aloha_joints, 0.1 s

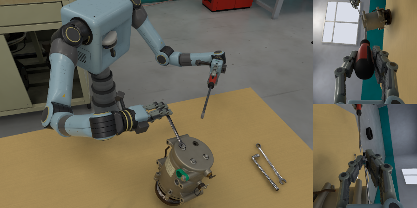R joints 46 50 81 113 -83 50, 588 -368 251, 43 87 -26, 34 11 93, 5. L joints 44 1 73 93 -79 18, 633 23 155, 17 -98 10, 2 -10 -99, 30. Torso joints 271. Camera 851 -938 824, -35 67 -65, 88 47 1
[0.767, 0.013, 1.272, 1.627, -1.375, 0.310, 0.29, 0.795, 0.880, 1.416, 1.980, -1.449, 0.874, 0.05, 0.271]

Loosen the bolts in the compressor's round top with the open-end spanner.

[0.766, 0.012, 1.273, 1.629, -1.374, 0.310, 0.01, 0.774, 0.892, 1.438, 1.993, -1.449, 0.858, 0.00, 0.272]
